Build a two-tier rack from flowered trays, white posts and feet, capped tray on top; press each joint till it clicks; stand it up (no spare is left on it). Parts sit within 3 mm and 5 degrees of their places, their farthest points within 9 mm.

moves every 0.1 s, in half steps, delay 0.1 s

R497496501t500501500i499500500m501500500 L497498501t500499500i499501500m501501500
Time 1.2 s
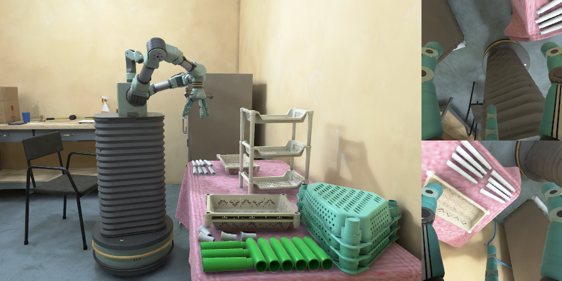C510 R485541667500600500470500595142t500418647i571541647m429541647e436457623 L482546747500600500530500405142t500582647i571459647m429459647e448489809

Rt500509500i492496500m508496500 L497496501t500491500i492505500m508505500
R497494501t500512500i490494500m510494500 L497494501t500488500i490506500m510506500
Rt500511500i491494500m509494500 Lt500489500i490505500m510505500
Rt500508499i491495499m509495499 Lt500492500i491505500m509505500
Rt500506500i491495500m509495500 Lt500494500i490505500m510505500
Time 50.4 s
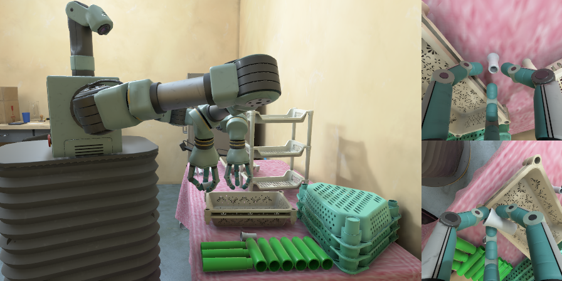C510 R498579484502594534589483543015t500487646i514507646m485508646e525497408 L528593529502600496493504600032t500524646i521488646m479488647e465529570

R497456614529434454500 L425394539440446530500e435506581
R497456614529436452500 L433386536441448533500
R497456613528438449500 L438382530447454534500
R497456610526442444500 L443380525454460535500
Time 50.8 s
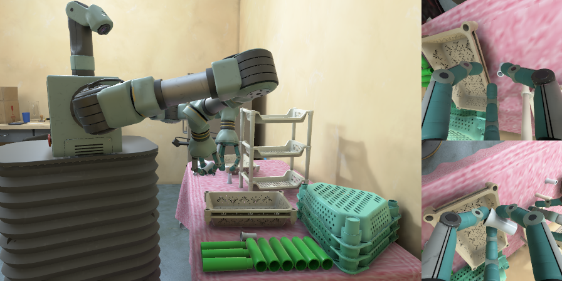C510 R498571507511584554552449569015t500487646i514507646m485509646e525493421 L514573534491591459458534584032t500524646i521488646m479488647e454529584

R497458604525446445500 L445380522457464537500
R495470573518462460500 L446388518460468536500
R496482538 L450404511462472535500
L461450489474482525500
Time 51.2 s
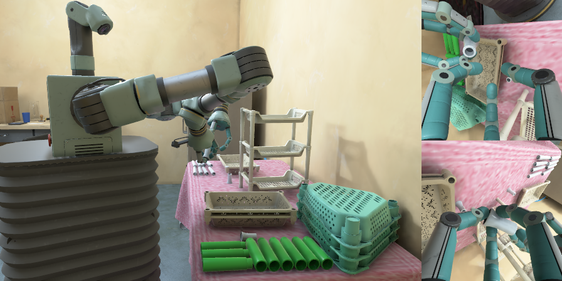C510 R498566521516574565521433571015t500487646i514507646m485509646e525491431 L506555537485578439437540566032t500524646i521488646m479488647e447527590

L473496469
Rt500506497i488497495m512495494 L484518465
hold
hold
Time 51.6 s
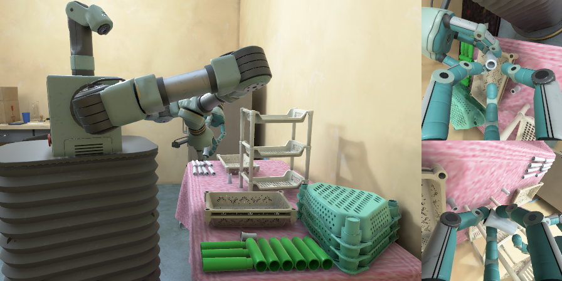C510 R498565522516573566519432571015t500487646i514508646m485509646e525491431 L501553533482571431430540559032t500524646i521488646m479488647e446531591

hold
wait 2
L499498497
R500500496
L499500497
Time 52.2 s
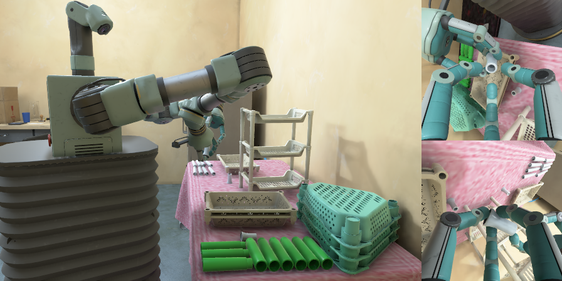C510 R498565522516573566519432571015t500487646i514508646m485509646e525491431 L501553533482571431430540559032t500524646i521488646m479488647e446531590

hold
hold
Ri488496494m513496494
hold
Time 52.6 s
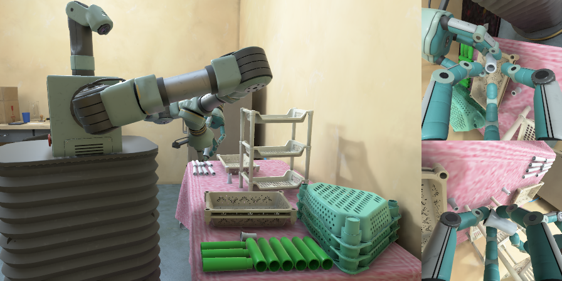C510 R499565521516573566519432571015t500487646i514508646m485509646e525492431 L501554533482571431430540559032t500524646i521488646m479488647e446531590

hold
L493504487503494495500
L489512477504492491500
L487522469504492491500
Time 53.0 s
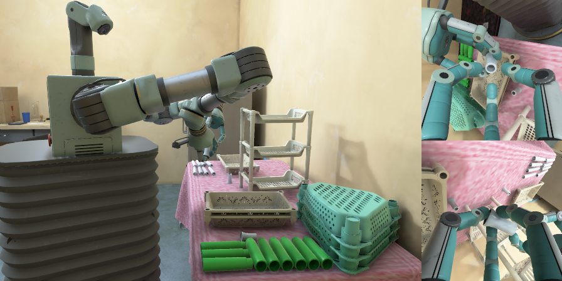C510 R499565521516573566519432571015t500487646i514508646m485509646e525492431 L501555532486572432430541558032t500524646i521488646m479488647e445533591

L488526470
L493520479
hold
hold
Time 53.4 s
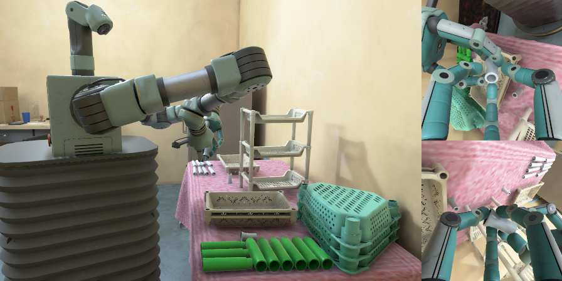C510 R499565521516573566519432571015t500487646i514508646m485509646e525492431 L500559528489573433430542557032t500524646i521488646m479488647e444537591

L497498496
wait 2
L499498497t500492500i493504500m508504500
Lt500488500i490506500m511506500
Lt500488500i490506500m511506500
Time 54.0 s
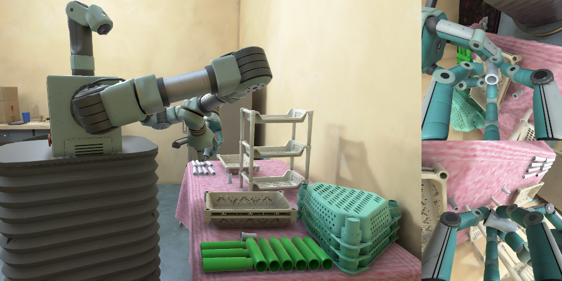C510 R499565521516573566519432571015t500487646i513508646m485509646e525492431 L500559527488573432430542557018t500516647i515492647m485491647e444537590

Lt500498499i496502498m504502498
L497498496t500495496i492504495m509505494
Rt500505497 Lt500491493i487507491m514508490
Lt500489494i487507492m514508491
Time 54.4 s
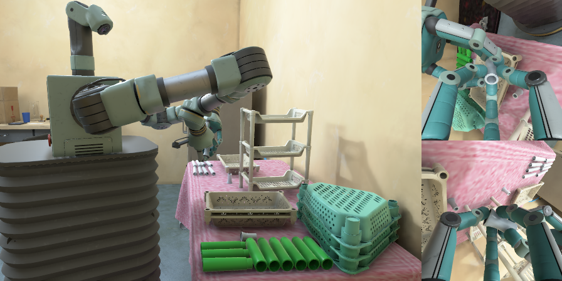C510 R499565521516573566519432571015t500487646i514508646m485509646e525492431 L500559527488573432430542557015t500516645i514493646m486492646e444537590

Lm514508492
Li487507493
Li486507492
Lt500489495m515509491
hold
Rt500502499i494498497m507498497 Lt500490495i487506493m513508492
R497498496t500499500i499500500m501500500 Lt500491496i488506494m512507493
R497496496t500498500i501501500m499501500 Lt500492497i489505495m511506494
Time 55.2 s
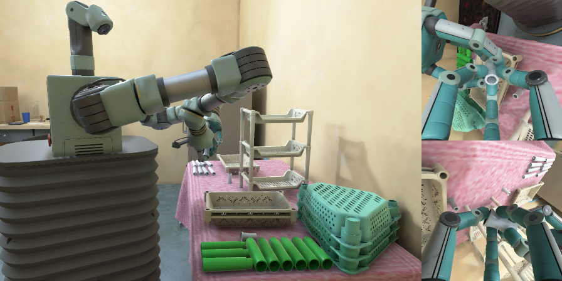C510 R498565521516573566519432571016t500487646i514508646m484509647e525492431 L500559527488573432430542557015t500516645i513493645m486493646e444538590

Rt500497500i502501500m498501500 Li490505495
Rt500496500i503502500m497502500
Rt500492500i506504500m494503499 Lm510506494
R496488491t500492501m495503500 L497494505t500493496i491505495m510506495
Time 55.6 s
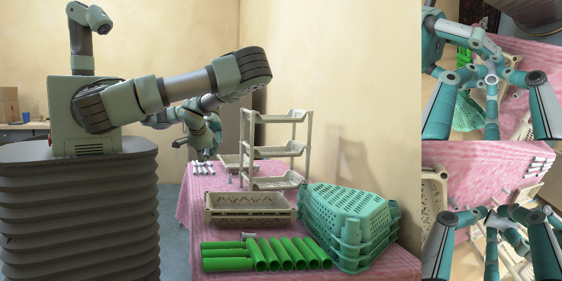C510 R498565521516573566519432571024t500482646i517510646m481511647e525491430 L500559527488573432430542557015t500516646i514493646m486492646e444537590

R494474477m497501500 L498488517
R491460460t500497501 L495494538507500499500
R491454446497502501500t500498500 L488516561517500497500
R503474435491510509500 L480540580529500496500t500493497i491504496
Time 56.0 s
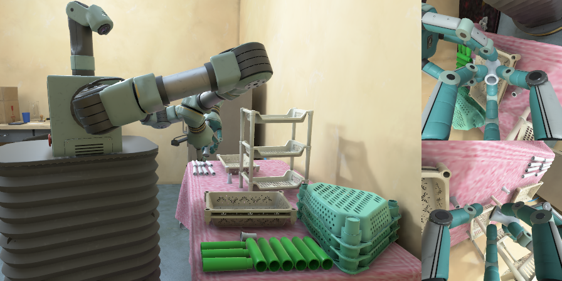C510 R498560516516574566519432571033t500476647i521512646m478512647e524487425 L499559533489575435430540559015t500516645i514493646m486492646e442535593

R522508424480522521500t500499500i500500501e490474439 L474556592534500495500
R542542416471534530500 L472564600537500494500
R551560411467540535500 L472568605537500494500
R554568409465544534500 L472568605537500494500
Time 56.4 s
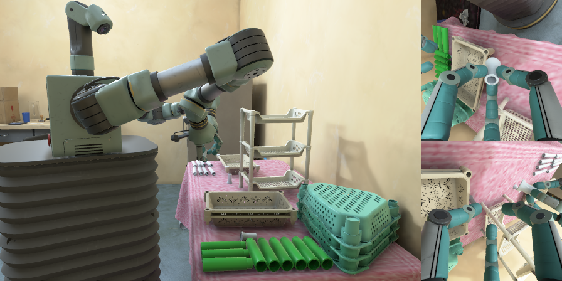C510 R503565502514584552540447574034t500475646i521513647m478512647e522484415 L495570550492587451431530566015t500516645i514493646m486493646e434532599

R553568408464546531500 L471568604537500494500
R554568406462548526500e504524470 L471568604537500494500
R553568408462548523500e508536475 L471568604538500495500
R554568409462548522500e510550476 L472570602538500495500
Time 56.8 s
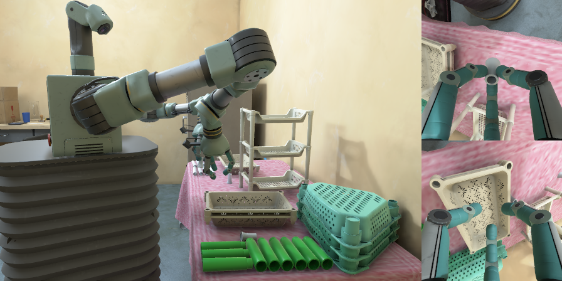C510 R511576488511594533565468569034t500475646i521513647m478512647e523488408 L492581566495595468432520570015t500516645i514493646m486493646e426531603

R554568409462550519500e512554481 L472568602538500495500
R554570409461550516500e512560484 L472568598537500494500
R553570408461550512500e512560495 L473566594537500494500
R549570415462546508500e511550501 L478566576530500495500
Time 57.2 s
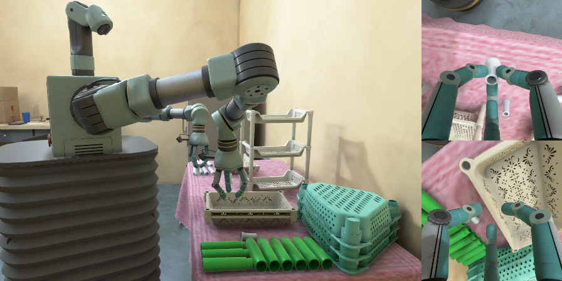C510 R521588472505599509585491552034t500475646i521513647m478512647e524497404 L487593584498599490432506573015t500516645i514493646m486493646e418533605

R540568428469538505500e510552503 L485564548
R528556449479526503500e508550506 L493550523
R514534471488514501500e505536503 L496530509
Re503518504
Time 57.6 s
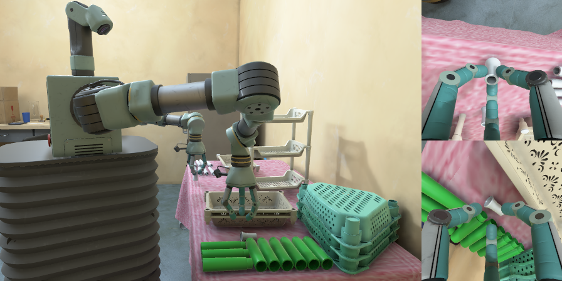C510 R527599460501600491594502533034t500475646i521513647m478512647e526505404 L485604593500600500432500574015t500516645i514493646m486493646e416536605

Li492505495m510505495
hold
hold
L499496497
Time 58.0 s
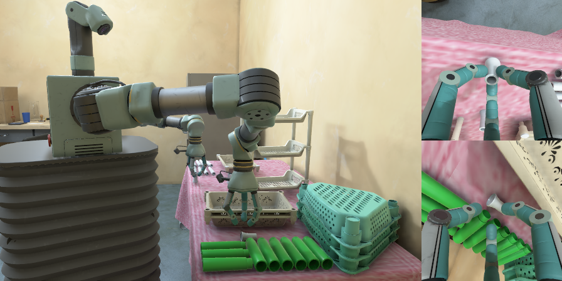C510 R528600459501599489595502532034t500475646i521513647m478512647e526506404 L485605594500600500432500573015t500516645i514493645m486492646e416537605

hold
hold
R499496502 L499494497
hold
hold
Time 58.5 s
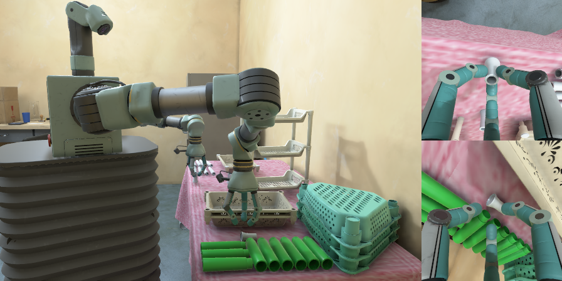C510 R528600459502599489595502532034t500475646i521513647m478512647e526506404 L485604593500600500432500573015t500516645i514493645m486492646e416536605

hold
R496516494503502486500t500504500i497498500m503499500 L500504500497500496500
R496536491504502475500t500503499i495497498m504498499 L500512500496500494500
R496552489505502476500t500503500i498498500m503499500 L498516499
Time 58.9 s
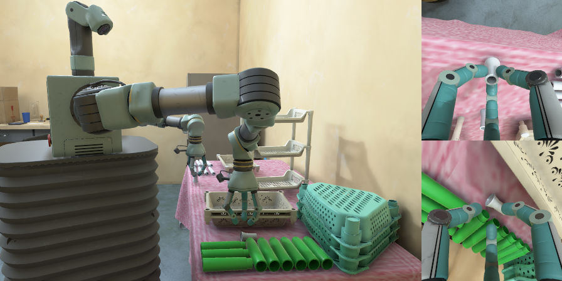C510 R528602459505599490595498532031t500477646i520512647m479512647e526507404 L485605593501600499432501574015t500516645i514493645m486492646e415537605

R502552492t500502500i496498499m503498499 L498512499i492505496m509506495
R505548494t500505498i494496497m506496497 L498508499
R504540496t500500501i501500500m500500501
R502524496t500499501m499501501
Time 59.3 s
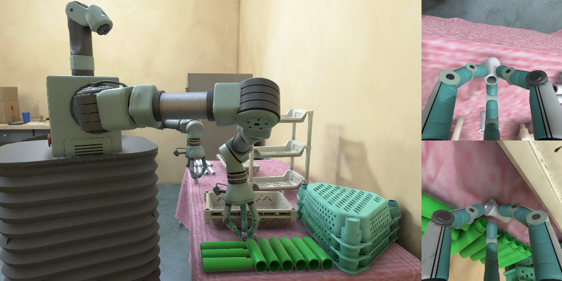C510 R529611458514599492595490531020t500481645i515508645m484509645e526513405 L485607593503600498432503573015t500516645i514493645m486493646e415539605

Rm497502502
Rt500499500i502502501
hold
R498498499
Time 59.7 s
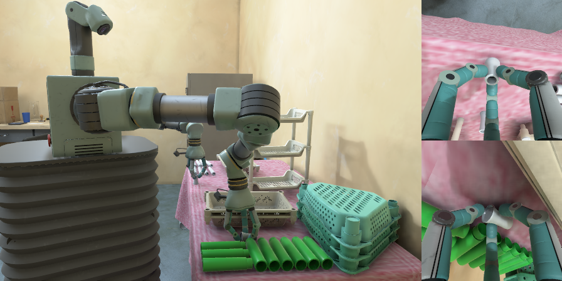C510 R529613457514599492594490531027t500478647i519511647m482511647e526514405 L485607593503600499432503573015t500516645i514493645m486493646e415539605

hold
R498502499t500509500i493496500m507496500
R498506499t500502499i498499499m502499499
R500508500t500505498i493496497m507496497
Rt500505496i490494494m510495494
Rt500506498m511494495 L499498497
